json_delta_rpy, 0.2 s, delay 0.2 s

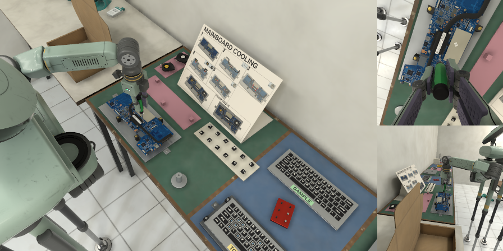R 537 161 149, 0 -1 -100, 92 39 0, 20. Base. Camera 227 -493 974, 38 45 -81, 76 -65 0

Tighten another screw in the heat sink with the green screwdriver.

{"arm": {"position": {"x": -0.1, "y": 0.0, "z": -2.7}, "rotation": {"roll": 0.4, "pitch": -0.3, "yaw": -11.9}, "grip": 0.00}}
